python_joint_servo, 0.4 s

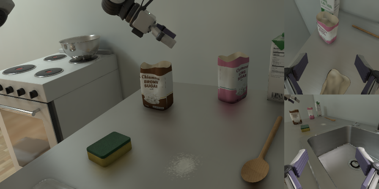R joints 103 39 79 79 -81 24, 614 -358 1008, 52 85 -7, 85 -53 -4, 96. L joints 137 24 103 39 28 135, 684 454 1121, 70 33 -63, 42 -91 -1, 96. Torso joints 757. Camera 1024 -261 1272, -52 77 -37, 85 52 -11
right.servo_j([1.793, 0.681, 1.376, 1.385, -1.419, 0.426])
right.gripper.move(0.096)
left.servo_j([2.397, 0.417, 1.806, 0.684, 0.485, 2.357])
left.gripper.move(0.096)
torso.move(0.757)

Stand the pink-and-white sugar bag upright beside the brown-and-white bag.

right.servo_j([1.796, 0.684, 1.380, 1.382, -1.419, 0.423])
left.servo_j([2.127, 0.286, 1.304, 1.301, 0.459, 1.994])
